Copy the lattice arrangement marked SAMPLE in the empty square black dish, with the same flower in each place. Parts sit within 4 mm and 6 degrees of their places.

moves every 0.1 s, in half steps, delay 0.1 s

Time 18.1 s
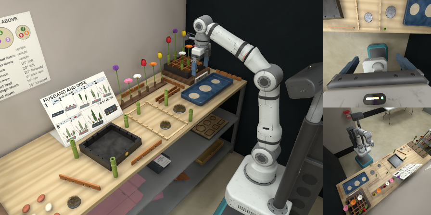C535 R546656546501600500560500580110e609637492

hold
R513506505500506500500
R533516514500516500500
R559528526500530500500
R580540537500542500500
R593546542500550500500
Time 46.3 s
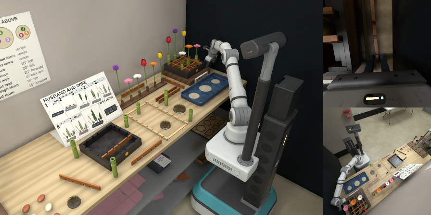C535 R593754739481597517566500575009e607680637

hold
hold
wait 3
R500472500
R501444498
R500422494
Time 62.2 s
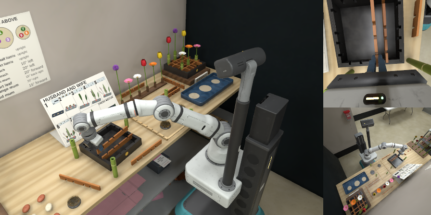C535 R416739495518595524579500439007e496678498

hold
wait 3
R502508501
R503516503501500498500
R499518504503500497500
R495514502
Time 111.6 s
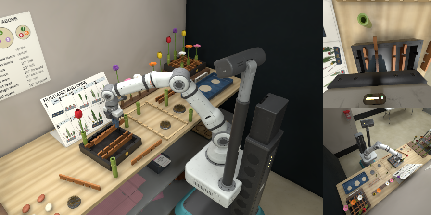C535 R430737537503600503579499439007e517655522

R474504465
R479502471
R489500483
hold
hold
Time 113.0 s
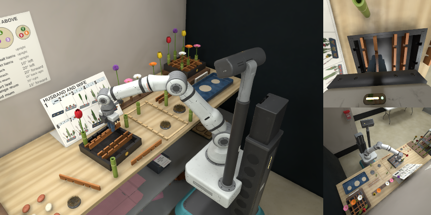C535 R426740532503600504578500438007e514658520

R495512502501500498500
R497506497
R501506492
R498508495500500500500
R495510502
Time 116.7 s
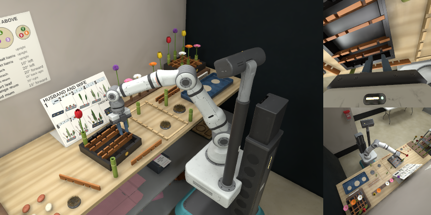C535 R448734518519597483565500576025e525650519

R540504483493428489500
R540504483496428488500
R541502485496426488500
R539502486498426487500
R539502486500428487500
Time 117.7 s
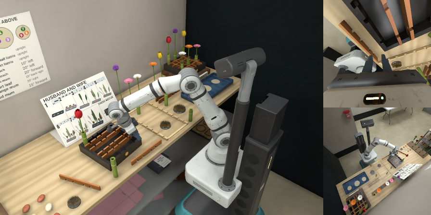C535 R466735512539589524449500586025e529648508

R524524494505448491500
R513536494504468495500
R504530499
R503510499500496500500
R500500500
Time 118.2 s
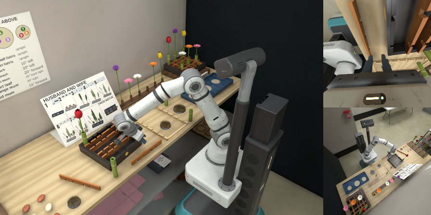C535 R470741511535587536428500569025e530647505

hold
hold
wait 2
R514508490
R529520479
R535530472
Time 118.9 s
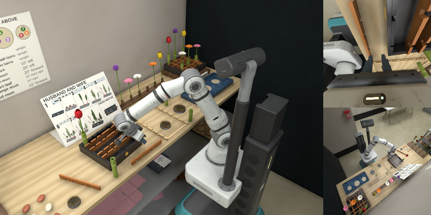C535 R471742510535587536428500570025e532646504

R530536475
R518540485
R508544495
R501542498
R500536500
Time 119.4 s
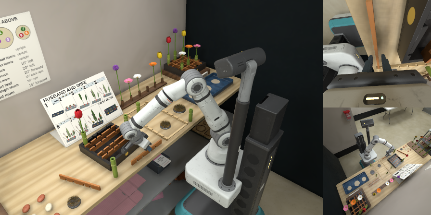C535 R477752506535587536428500570025e530648502

R500520500
hold
hold
R500498500500500500475
hold
R500500500
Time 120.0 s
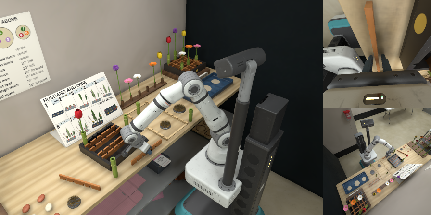C535 R476756505535587536428500570025e528648502

hold
hold
hold
hold
hold
R500476500
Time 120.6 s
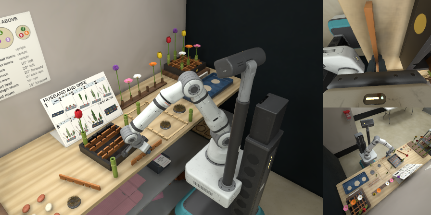C535 R476756505535587536428500570007e528648502

R500450500500502500500
R501428504499508502500
R497420514499516502500
R493414531497536503500
R486412544496556505500
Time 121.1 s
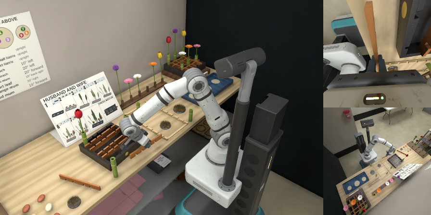C535 R476741507536587532434500575007e535644506

R477418551496568505500
R467430550497570503500
R451450548499570502500
R435468545499572502500
R420488539500572500500
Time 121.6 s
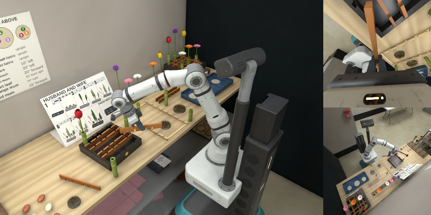C535 R467723519544589505488500599007e530647515

R410502538500572500500
R402516535501570498500
R401524532499568497500
R414544526498558499500
R434560519498544499500
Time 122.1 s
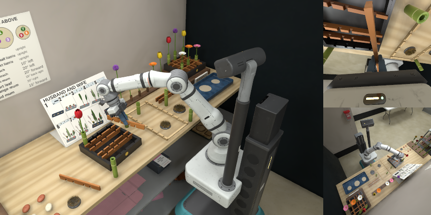C535 R442727529540589476552500585007e510662526

R463558508500526500500
R484546503
R498524499
hold
hold
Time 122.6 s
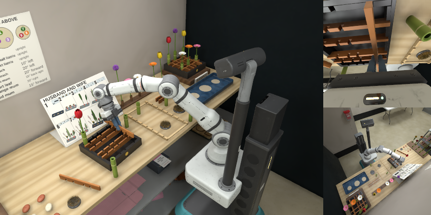C535 R437736530537589472562500579007e505667528

hold
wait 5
R503512497500502500500
R504522495
R503526497
R502524501
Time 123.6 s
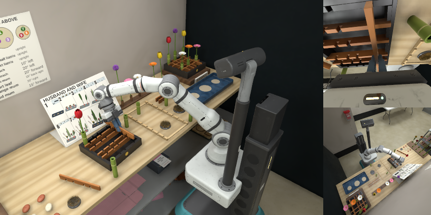C535 R437739530536589471562500578007e505667528

R499520497
R498514495501500503500
R501514496
R508508501
R505506498
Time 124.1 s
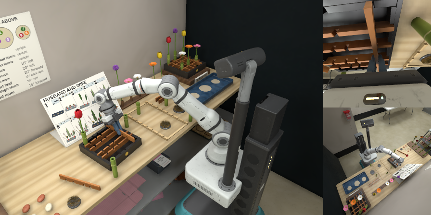C535 R438744529536589472562500578007e505666528

R499506496498500499500
R499512497
R503512503499500497500
R501512503
R498514499497500497500
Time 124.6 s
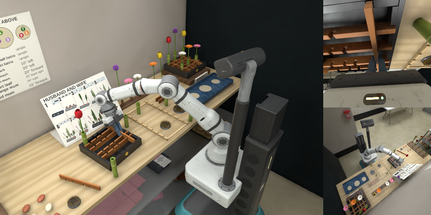C535 R438746529536588471562500578007e504668528

R498516499498500495500
R500514500496500494500
R500508500
hold
hold
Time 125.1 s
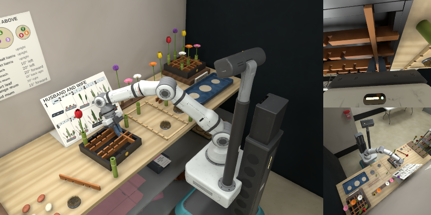C535 R438748529539587469562500578007e502670529

R500502500500500500514
hold
hold
hold
hold
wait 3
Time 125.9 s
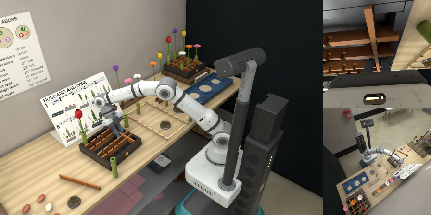C535 R438749529539587469562500578021e502670529

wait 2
R502472501
R501444503500502500504
R505426515502506501500
R512426532503510503500
R525436566506522506500
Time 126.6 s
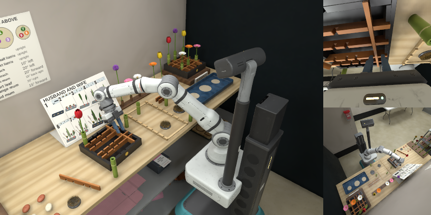C535 R439736532537587468565500576025e506666530

R537446598509532510500
R545458616511540510500
R549462618513542511500
R555470618516546510500
R559476619516548508500
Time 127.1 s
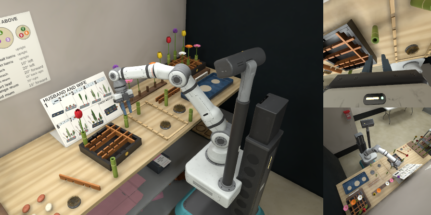C535 R452725563516594469589500545025e523655539

R564486617517550506500
R569492614518552504500
R576500613518554504500
R579508611516556502500
R582514608517556500500
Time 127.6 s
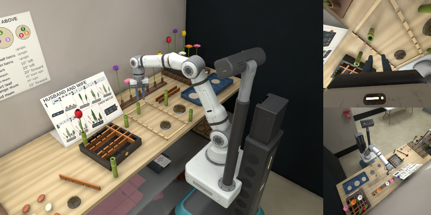C535 R471724592500598479600500499025e539648545

R583518606518556498500
R585516605516558497500
R586518608515558495500
R588518609515558493500
R586520603516556491500
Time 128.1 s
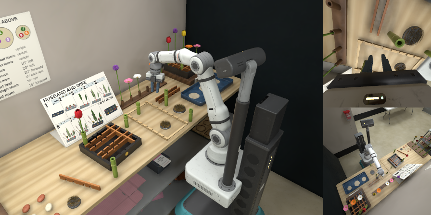C535 R491728617496600492589500454025e548646550

R575536587513548492500
R556556567509536493500
R533560539504522495500
R511548517
R501526503503502499500
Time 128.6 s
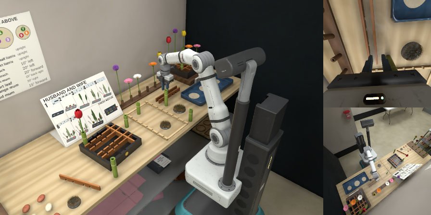C535 R503741632500600499573500431025e549649558

hold
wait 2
R500500500
hold
hold
R485506512
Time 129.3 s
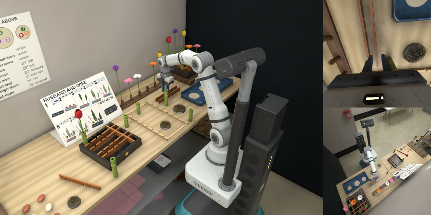C535 R503741632500600500573500431025e549649558

R472514524
R466526528
R472532526
R482538515
R493544508
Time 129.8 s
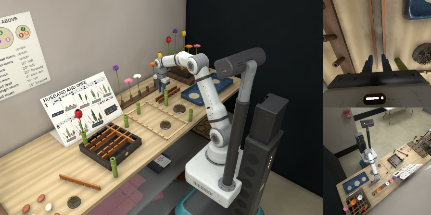C535 R496749638500600500573500431025e543655564

R500540500
R500532500
R500518500
R500508500
R500502500500498500500
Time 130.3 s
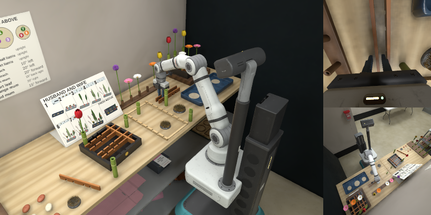C535 R496755638500600500573500431025e542657566

R501500498500498500475
hold
hold
hold
hold
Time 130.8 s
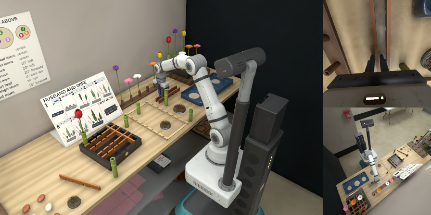C535 R496755637500600500573500432008e542657566

hold
hold
hold
R500472500
R499444497500498500500
R497420486500488500500
